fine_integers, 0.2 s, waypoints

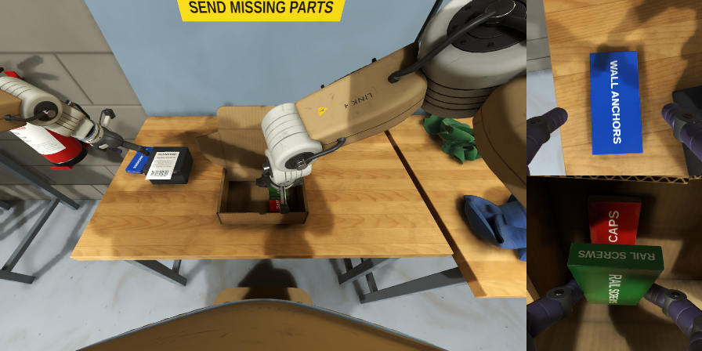R 424 -40 84, 42 0 -91, -1 100 0, 49, tips 0 -34 146, 0 32 146. L 574 457 64, 42 -5 -91, -12 -99 0, 83, tips 0 50 147, 0 -50 147. Base. Head 0 53. Camera 97 3 559, 60 0 -80, 0 -100 0
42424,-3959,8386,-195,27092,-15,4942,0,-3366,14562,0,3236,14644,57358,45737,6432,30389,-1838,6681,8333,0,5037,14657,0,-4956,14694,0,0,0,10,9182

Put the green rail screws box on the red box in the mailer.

42636,-3933,6294,-205,27072,30,3474,0,-2320,14365,0,1773,14299,58244,45619,3347,30384,-1840,6770,8332,0,5022,14659,0,-4990,14693,-1,0,1,7,9181
